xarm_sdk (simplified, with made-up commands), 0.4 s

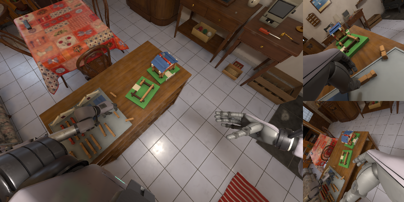R 399 -174 427, -50 80 -33, 77 24 -59, 96, tips 15 -12 123, 26 105 124, 5 106 125, -16 106 122, -40 102 103. L 260 385 61, 7 -2 -100, -96 28 -7, 24, tips 15 -27 124, 22 -66 126, 5 -66 126, -11 -40 66, -27 -38 59. Base. Head 30 69. Camera 209 28 837, 31 18 -93, 50 -87 0
right.set_servo_cartesian([398.9, -173.8, 427.4, -119.5, -47.6, 54.4])
right.set_gripper_position(850)
right.move_thumb(15.1, -12.1, 123.1)
right.move_index(25.9, 105.4, 124.4)
right.move_middle(5.0, 106.3, 125.3)
right.move_ring(-16.1, 106.2, 121.7)
right.move_little(-39.7, 102.0, 103.2)
left.set_servo_cartesian([260.0, 385.1, 60.9, -175.8, -0.1, -106.3])
left.set_gripper_position(215)
left.move_thumb(15.2, -27.0, 124.4)
left.move_index(22.2, -66.2, 125.6)
left.move_middle(5.0, -66.3, 125.5)
left.move_ring(-11.3, -40.1, 66.0)
left.move_little(-27.0, -37.5, 59.0)
base.move(0.0, 0.0, 0.0)
head.move(29.9, 68.7)

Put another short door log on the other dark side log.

right.set_servo_cartesian([398.6, -173.9, 427.4, -119.5, -47.6, 54.4])
right.move_thumb(15.0, -12.0, 123.1)
right.move_ring(-16.1, 106.2, 121.8)
left.set_servo_cartesian([258.6, 386.5, 57.4, -176.0, -0.1, -106.1])
left.move_thumb(15.2, -26.9, 124.8)
left.move_index(22.1, -66.0, 125.6)
left.move_middle(5.0, -66.4, 125.5)
left.move_ring(-11.6, -40.3, 65.2)
left.move_little(-27.4, -38.0, 58.8)
